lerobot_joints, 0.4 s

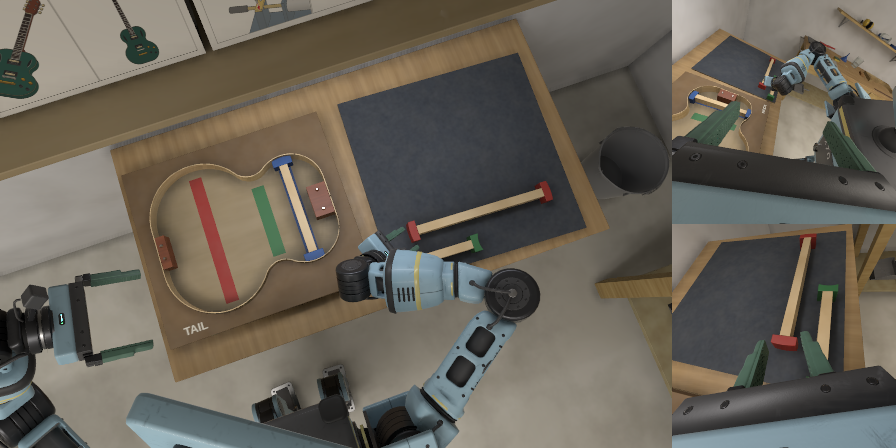R joints 127 61 -118 131 -128 115 139, 420 -420 128, 25 -75 -61, -95 -31 0, 44. L joints 108 32 -32 96 -58 85 -4, 431 90 477, -10 -90 -42, -97 0 23, 110. Torso joints 438. Base. Camera 331 -211 1271, 16 -6 -99, -33 -94 0
{"right_j1.pos": 127.4, "right_j2.pos": 60.6, "right_j3.pos": -118.4, "right_j4.pos": 131.1, "right_j5.pos": -128.0, "right_j6.pos": 114.6, "right_j7.pos": 138.9, "right_grip.pos": 40, "left_j1.pos": 107.8, "left_j2.pos": 32.4, "left_j3.pos": -31.9, "left_j4.pos": 96.3, "left_j5.pos": -57.8, "left_j6.pos": 85.4, "left_j7.pos": -4.3, "left_grip.pos": 100, "t1.pos": 438.1, "forward.pos": 0.0, "left.pos": 0.0, "turn_left.pos": 0.0}

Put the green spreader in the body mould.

{"right_j1.pos": 135.3, "right_j2.pos": 64.3, "right_j3.pos": -129.5, "right_j4.pos": 129.1, "right_j5.pos": -119.9, "right_j6.pos": 115.0, "right_j7.pos": 149.6, "right_grip.pos": 40, "left_j1.pos": 107.9, "left_j2.pos": 32.4, "left_j3.pos": -32.0, "left_j4.pos": 96.3, "left_j5.pos": -57.8, "left_j6.pos": 85.4, "left_j7.pos": -4.3, "left_grip.pos": 100, "t1.pos": 437.9, "forward.pos": -0.1, "left.pos": 0.0, "turn_left.pos": 0.0}
